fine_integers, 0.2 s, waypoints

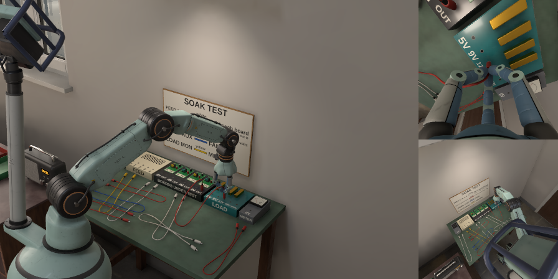R 594 -207 91, 1 0 -100, 50 -87 0, 1, tips 0 -9 146, 9 4 147, -6 4 144. Base. Camera -765 -1051 1131, 74 51 -45, 58 -82 3
59394,-20694,9110,30323,8135,84,112,0,-859,14560,891,393,14663,-610,411,14425,0,0,0

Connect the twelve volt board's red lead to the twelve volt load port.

59393,-20694,9025,30323,8137,81,17,0,-59,14272,-603,-196,13783,2,335,14198,-22,2,0
